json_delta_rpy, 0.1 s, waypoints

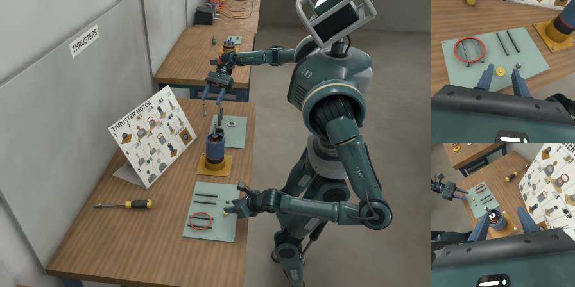R 472 -123 294, 30 74 -60, 93 -38 0, 60. L 341 263 66, 66 -40 -64, -53 -85 -1, 39. Base. Camera 290 1103 990, 10 -79 -60, -99 -13 0

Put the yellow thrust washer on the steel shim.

{"right": {"position": {"x": 0.0, "y": 0.0, "z": 0.1}, "rotation": {"roll": 0.1, "pitch": -0.2, "yaw": 0.2}}, "left": {"position": {"x": 0.4, "y": -0.1, "z": -4.9}, "rotation": {"roll": 0.2, "pitch": 0.1, "yaw": 1.4}}, "base": {"forward": -0.3, "left": 0.1, "turn_left": 0.0}}
